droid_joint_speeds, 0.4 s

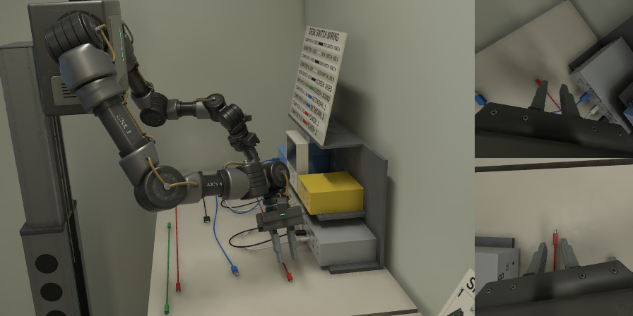R joints 22 16 -28 78 -19 -94 117, 532 -303 857, 10 -41 -91, -97 -24 0, 28. L joints 16 32 -18 90 -44 -73 103, 546 405 901, 40 28 -87, 64 -77 5, 25. Torso joints 928. Base. Camera 306 -1466 1486, 9 95 -29, 99 -11 -5

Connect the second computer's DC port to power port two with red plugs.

[0.00, 0.00, 0.00, 0.00, 0.00, -0.01, 0.00, 0.74, 0.06, -0.42, 0.21, -0.28, 0.42, -0.73, 0.37, 0.77, -0.003, 0.000, 0.000, 0.000]
